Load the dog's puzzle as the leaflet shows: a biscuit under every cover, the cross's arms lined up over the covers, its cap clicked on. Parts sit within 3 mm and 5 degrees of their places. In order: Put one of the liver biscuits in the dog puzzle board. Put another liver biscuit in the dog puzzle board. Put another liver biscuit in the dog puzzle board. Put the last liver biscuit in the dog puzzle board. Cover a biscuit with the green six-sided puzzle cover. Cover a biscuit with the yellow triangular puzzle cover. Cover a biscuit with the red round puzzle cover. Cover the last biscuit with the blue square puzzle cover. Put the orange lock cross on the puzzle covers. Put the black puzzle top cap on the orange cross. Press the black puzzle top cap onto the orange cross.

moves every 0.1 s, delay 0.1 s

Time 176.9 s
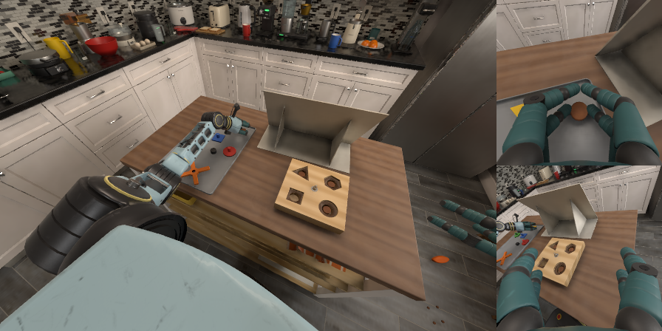C552 R608584282487547587596529499112t519434631i519566631m481566631r481434631e600588165 L495633417554559560574500433006t519513629i519490628m481480631r481520631e437604314 E535551

L492479446500512500500i500494502
L491486439500514500500m500502500r500498500
L491489436500515500500e458497466
L492490435500515499500r500497499
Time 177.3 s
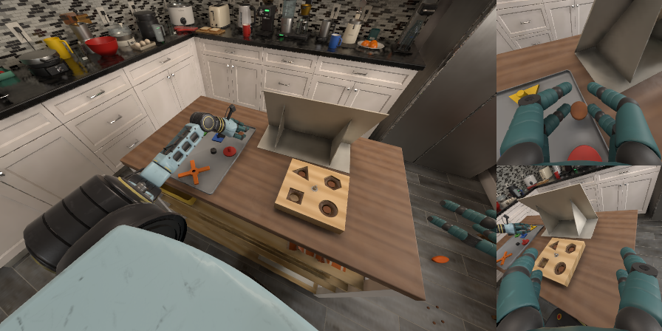C552 R608584282487547587596529499112t519434631i519566631m481566631r481434631e600588165 L492626399561559552564501424021t519519631i519482631m481480632r481520632e424605305 E535551

L493490435499515499500m500503499
L497490435499515499500
L502491435499514500500r500497499
L510492436499512500500m500503499
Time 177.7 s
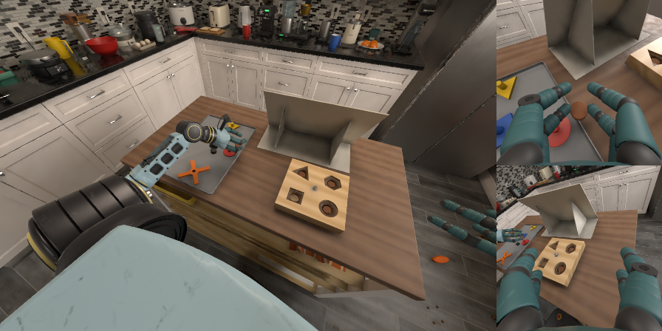C552 R608584282487547587596529499112t519434631i519566631m481566631r481434631e601588165 L491622376570559541551501414021t519519631i519482631m481480632r481520632e412604292 E535551

L518493438499511500500m500504499
L527494441499509499500
L535495445500507499500
L542496450500505499500m500504498r500496499
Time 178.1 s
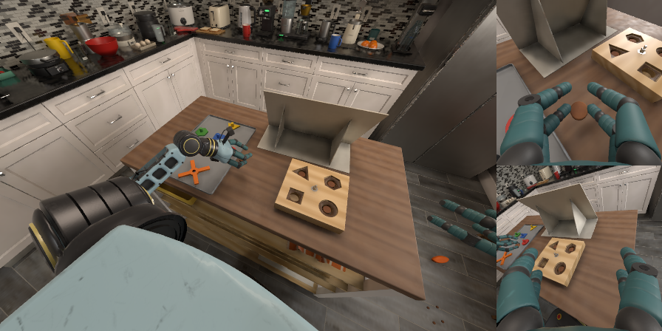C552 R608584282487547587596529499112t519434631i519566631m481566631r481434631e601588166 L498620355574559533540500409021t519519631i519482631m481480632r481520631e408604282 E535551

L548498455
L552499460m500504498
L555500464499500499500
L557500467499499500500r500496498
